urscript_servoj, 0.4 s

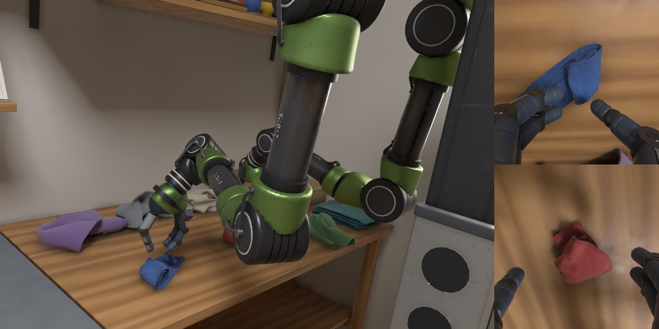R joints -3 -1 107 -7 -66 -169, 526 -214 99, 0 0 -100, -99 14 0, 116, tips 0 -67 145, 12 67 147, -12 67 147. L joints -24 2 101 -43 -103 -83, 484 129 87, 14 0 -99, 18 98 3, 29, tips 0 24 146, 12 -23 147, -12 -22 147. Torso joints 697. Base. Camera -266 745 533, 63 -74 -23, -74 -66 13
servoj([-0.0439, -0.0099, 1.8630, -0.1287, -1.1604, -2.9474]) # right
rq_move(19) # right
set_thumb([0.000, -0.067, 0.145]) # right
set_index([0.012, 0.067, 0.147]) # right
set_middle([-0.012, 0.067, 0.147]) # right
servoj([-0.4225, 0.0375, 1.7612, -0.7573, -1.7990, -1.4568]) # left
rq_move(196) # left
set_thumb([0.000, 0.024, 0.146]) # left
set_index([0.012, -0.023, 0.147]) # left
set_middle([-0.012, -0.022, 0.147]) # left
set_torso([0.697])
set_base([0.000, 0.000, 0.0000])

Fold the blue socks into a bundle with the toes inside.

rq_move(20) # right
set_thumb([0.000, -0.066, 0.146]) # right
set_index([0.012, 0.066, 0.147]) # right
set_middle([-0.012, 0.066, 0.147]) # right
servoj([-0.3889, 0.0305, 1.7240, -0.7384, -1.7734, -1.4741]) # left
rq_move(193) # left
set_thumb([0.000, 0.025, 0.146]) # left
set_index([0.012, -0.024, 0.147]) # left
set_middle([-0.012, -0.023, 0.147]) # left
set_base([0.000, 0.000, -0.0002])
